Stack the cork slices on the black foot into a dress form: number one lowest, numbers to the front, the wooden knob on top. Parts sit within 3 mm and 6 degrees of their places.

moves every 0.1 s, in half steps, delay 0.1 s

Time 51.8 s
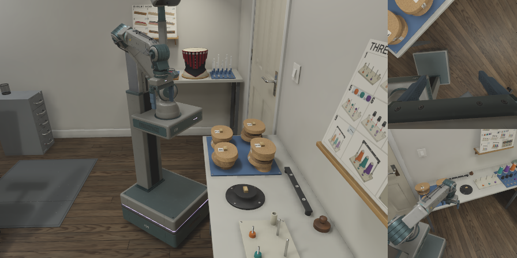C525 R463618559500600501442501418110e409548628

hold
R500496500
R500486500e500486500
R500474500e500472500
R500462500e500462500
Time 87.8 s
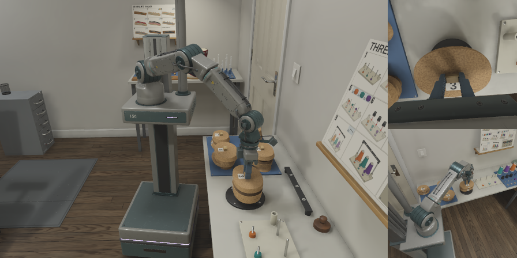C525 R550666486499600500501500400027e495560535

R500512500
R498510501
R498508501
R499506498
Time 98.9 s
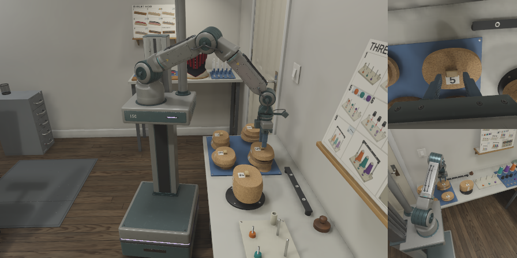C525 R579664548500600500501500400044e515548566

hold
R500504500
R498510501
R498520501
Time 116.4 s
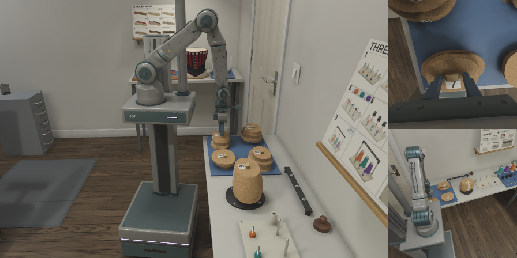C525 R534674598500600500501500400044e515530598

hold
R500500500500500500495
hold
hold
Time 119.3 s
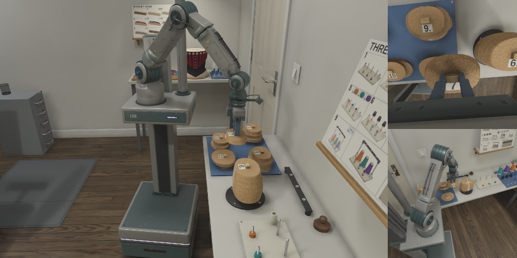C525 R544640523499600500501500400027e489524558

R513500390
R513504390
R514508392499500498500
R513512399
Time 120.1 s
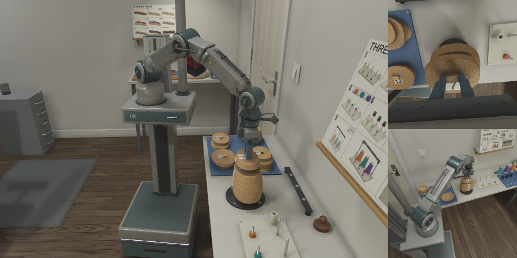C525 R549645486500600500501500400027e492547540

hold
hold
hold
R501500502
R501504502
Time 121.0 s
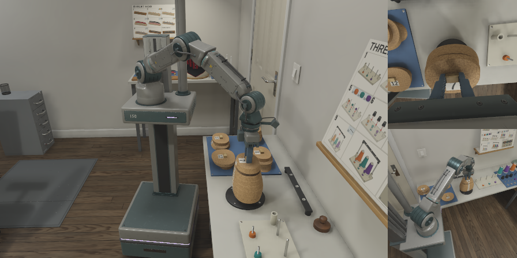C525 R549647486500600500501500400027e492549539

R498510501
R500508500
R500506500
hold
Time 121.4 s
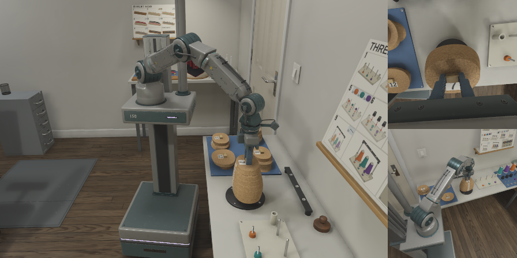C525 R549649486500600500501500400027e493550539

hold
R498502501500500500517
hold
hold
R500500500
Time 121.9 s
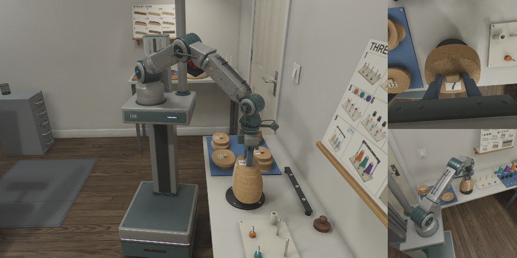C525 R549650486500600500501500400044e493550539

R500498500
R500486500
R501472502
R502460510
R506456522
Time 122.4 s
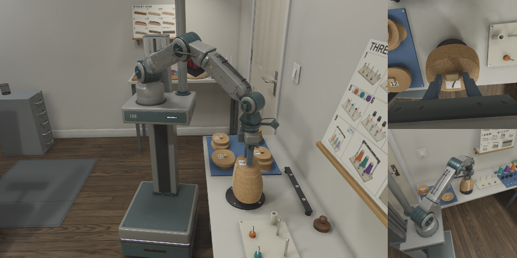C525 R549646486500600500501500400044e492547540

R512468550
R519486575
R524498595
R526504603
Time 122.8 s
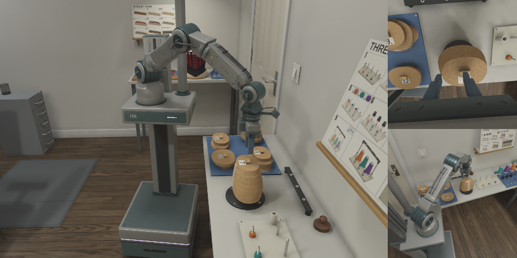C525 R553641498500600500501500400044e493538547

R525506605e522464552
R525508605e523470553
R525510607
R525514605
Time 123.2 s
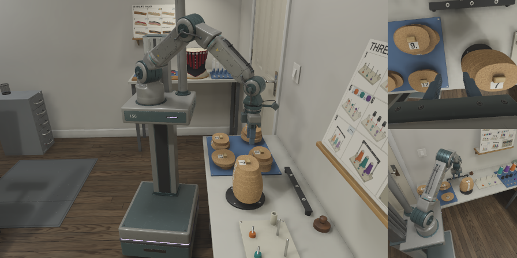C525 R558642521500600500501500400044e498531558

R525516605
R526516605
R526516605
R524518604
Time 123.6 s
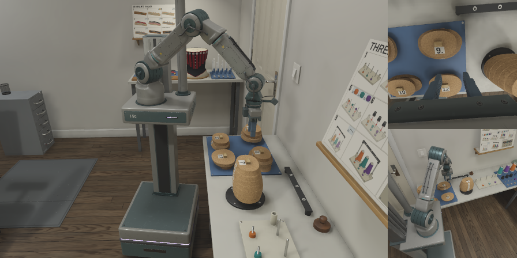C525 R564646544500600500501500400044e503529569

R524518604
R526518605
R526520605
R526522603
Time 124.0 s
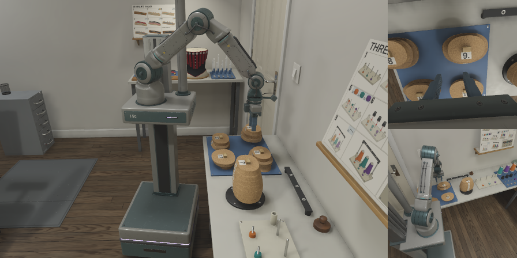C525 R569650566500600500501500400044e509529580

R524522604
R524524604
R524526604
R525530601
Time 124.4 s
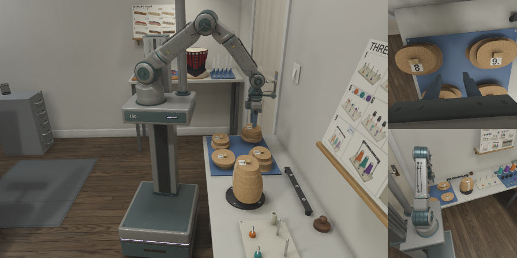C525 R574655588500600500501500400044e516533592

R523532593
R519532579
R514530553
R506524528
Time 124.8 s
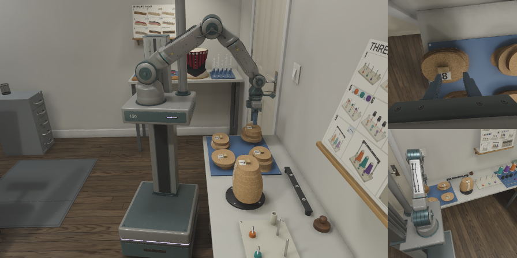C525 R579662607500600500501500400044e521538601

R502512510
hold
hold
R500504500
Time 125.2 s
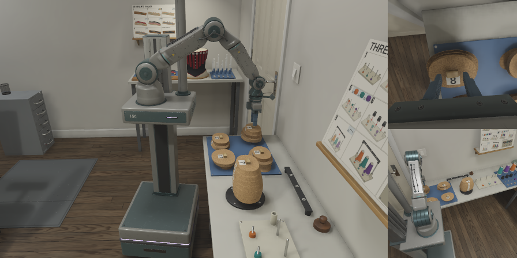C525 R580664610500600500501500400044e522540602

R500510500
R498520501
R498524501
R500520500
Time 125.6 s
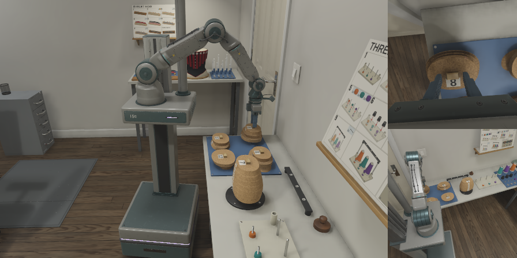C525 R580668610500600500501500400044e524542602

R500512500
R500506500
hold
hold
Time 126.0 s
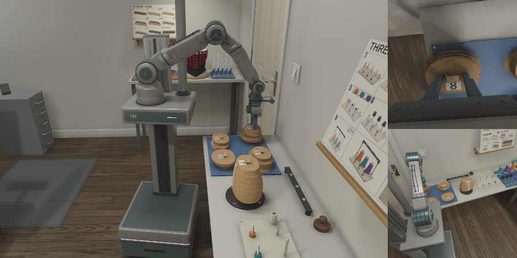C525 R580670610500600500501500400044e524543602

R497500499500500500495
hold
R500498500
R500498500500500500480
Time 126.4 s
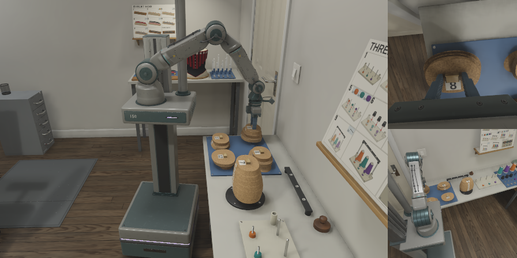C525 R580670609500600500501500400039e524543602

hold
R500500500
hold
R500498500
R500486500500500500490
R500470500
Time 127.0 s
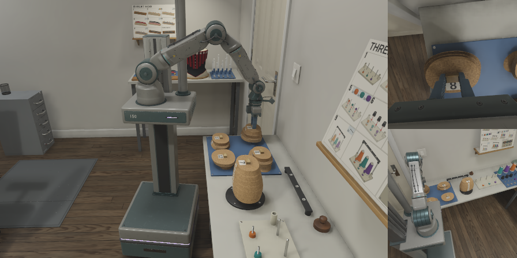C525 R580669609500600500501500400027e524543602

R497446499
R496428491
R493426466
R485436439
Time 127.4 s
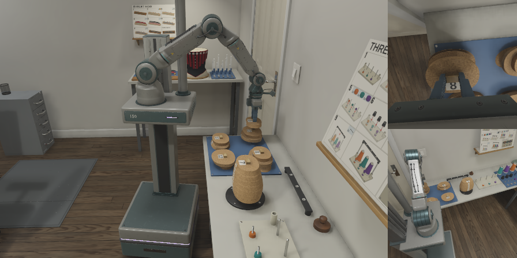C525 R579655607500600500501500400027e518534600

R479448417e465462459
R475456404e466468454
R474466397e468476449
R475470395e469482446
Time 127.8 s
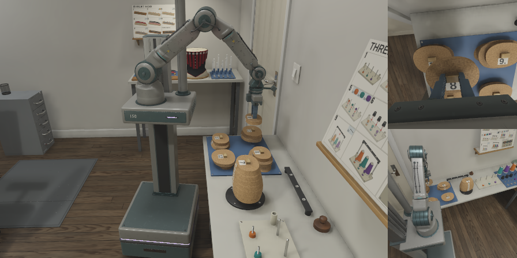C525 R574645587500600500501500400027e510527590

R473474394e469486448
R473476394e470490450
R473478394e473494451
R475480393
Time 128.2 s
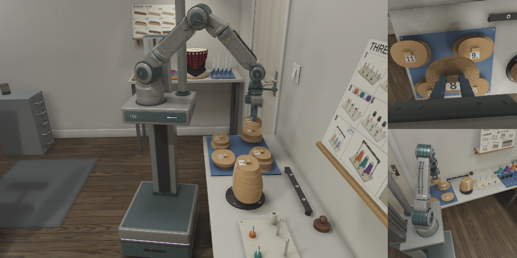C525 R568640564500600500501500400027e504524579

R475482393
R472486392
R472488392
R472488392
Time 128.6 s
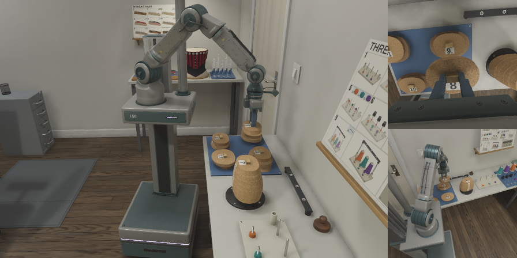C525 R563637540500600500501500400027e499525568

R474490391
R474492391
R472494392
R472498392
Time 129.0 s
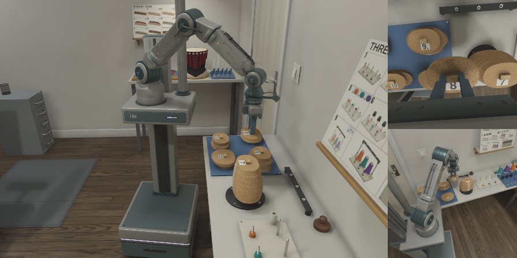C525 R557635517500600500501500400027e494530557

R472500392
R475504393
R476512401
R478520413
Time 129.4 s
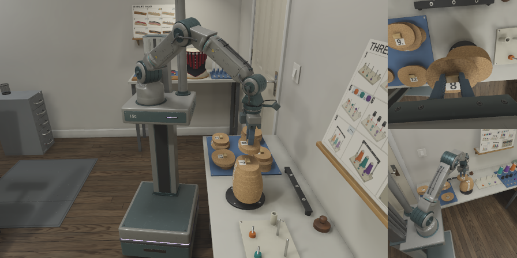C525 R551636494500600500501500400027e492539546

R484522441
R492520468
R499512489
hold
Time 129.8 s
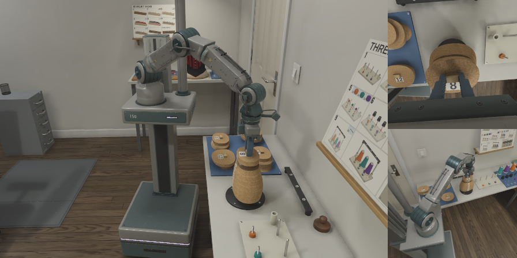C525 R549641485500600500501500400027e492546541

hold
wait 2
R498500501
R498504501
R500508500
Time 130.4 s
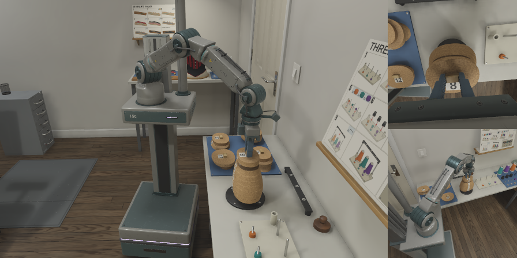C525 R549641486500600500501500400027e492546541

R500510500
R500510500
R500510500
R500510500
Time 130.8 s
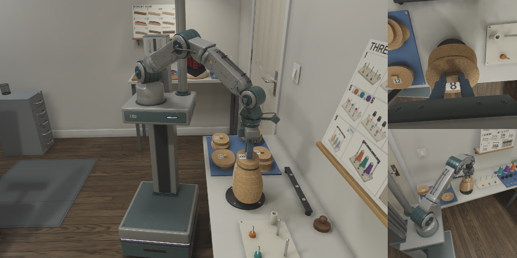C525 R549643485500600500501500400027e492547540

R500510500
R498508501
hold
hold
